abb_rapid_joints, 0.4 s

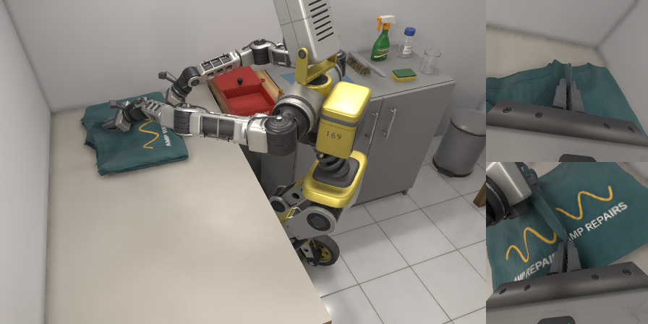R joints 82 12 -95 64 68 -39 -149, 647 35 851, 56 41 -72, 54 -84 -7, 5. L joints 84 7 -117 33 43 -38 -81, 776 195 855, 83 24 -50, 39 -90 22, 5. Torso joints 337. Base. Camera -251 988 1748, 35 -65 -68, -88 -47 -1
T_ROB_R: MoveAbsJ [82.2,12.1,-95.0,64.2,68.0,-39.2,-148.6], vmax, fine, tool0;
T_ROB_R: g_MoveTo 4.7;
T_ROB_L: MoveAbsJ [83.7,6.6,-116.6,32.8,43.5,-37.7,-81.4], vmax, fine, tool0;
T_ROB_L: g_MoveTo 5.0;
Set_torso [336.9];
Set_base [0.0,0.0,0.0];

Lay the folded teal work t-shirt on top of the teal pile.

T_ROB_R: MoveAbsJ [81.3,11.6,-95.7,63.0,65.6,-38.4,-146.9], vmax, fine, tool0;
T_ROB_R: g_MoveTo 0.0;
T_ROB_L: MoveAbsJ [81.6,4.9,-116.4,28.3,42.7,-34.4,-81.0], vmax, fine, tool0;
T_ROB_L: g_MoveTo 0.0;
